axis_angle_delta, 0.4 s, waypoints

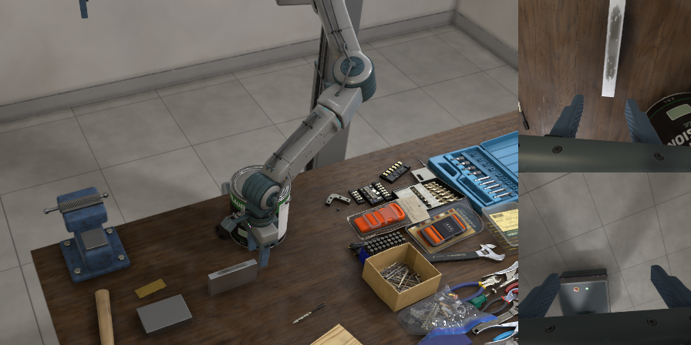R 724 -239 237, 0 0 -100, 0 -100 0, 110. L 308 833 92, 0 0 -100, 29 -96 0, 50. Camera 557 1975 1345, -16 -75 -65, -98 17 4

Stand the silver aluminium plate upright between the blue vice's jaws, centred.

right position: 0.0 0.0 0.0; rotation: 0.66 -0.75 -0.06 0.1
left position: 0.6 -0.3 -4.2
